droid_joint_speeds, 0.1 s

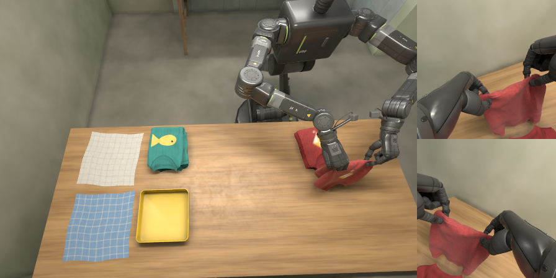R joints 100 32 -97 87 55 -45 77, 654 -68 212, 23 34 -91, 97 0 24, 0, tips 17 38 123, 17 56 124, 7 45 63, -10 43 56, -22 42 51. L joints 94 31 -88 86 52 -51 73, 654 55 213, 23 -34 -91, -97 0 -24, 0, tips 13 -39 123, 16 -57 125, 6 -45 62, -10 -43 56, -22 -42 51. Torso joints 269. Base. Camera 849 -618 1074, -42 6 -91, 16 99 -1

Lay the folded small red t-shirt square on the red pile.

[-0.07, 0.35, 0.07, 0.80, -0.49, -0.24, 0.45, 1.00, 0.000, 0.000, 0.000, 0.000, 0.000, 0.000, 0.000, 0.000, 0.000, 0.000, 0.000, 0.000, 0.000, 0.000, 0.000, -0.10, 0.28, 0.04, 0.82, -0.58, -0.32, 0.54, 1.00, 0.000, 0.000, 0.000, 0.000, 0.000, 0.000, 0.000, 0.000, 0.000, 0.000, 0.000, 0.000, 0.000, 0.000, 0.000, 0.000, 0.000, 0.000, 0.00]
